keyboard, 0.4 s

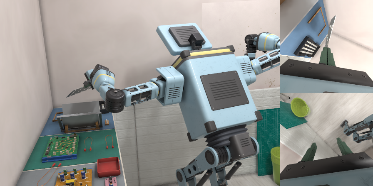R 740 384 2029, 0 100 0, -33 0 -94, 67. L -361 389 1844, -58 51 64, -43 -85 30, 0. Base. Camera 1411, -1 24 97, 100 6 0

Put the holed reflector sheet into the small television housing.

L> d9 f33 w84 q13 j3
